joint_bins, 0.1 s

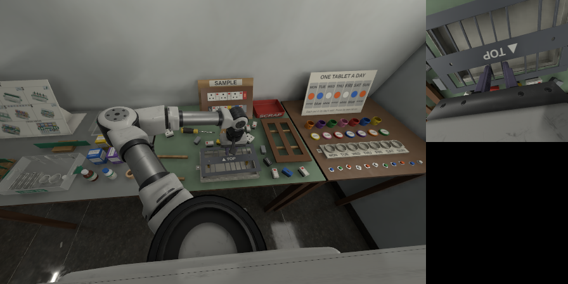R joints -43 95 101 124 92 79 99, 617 -120 71, -1 1 -100, -1 100 1, 26. Torso joints 666. Base. Head -4 53. Camera 244 -6 650, 61 -5 -79, -8 -100 0

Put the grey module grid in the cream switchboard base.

128 128 128 128 128 128 128 49 128 128 128 128 128 128
